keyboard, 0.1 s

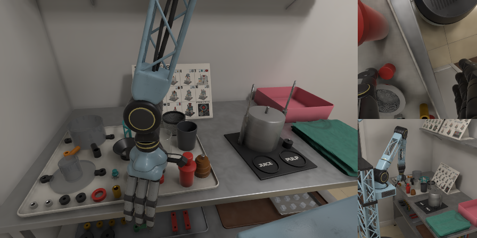R -75 466 359, 0 100 0, -24 0 -97, 152, tips 0 -93 176, 30 90 178, 0 90 178, -30 90 178. Camera 500, 1 51 86, 100 -1 0

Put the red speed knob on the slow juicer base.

> r5
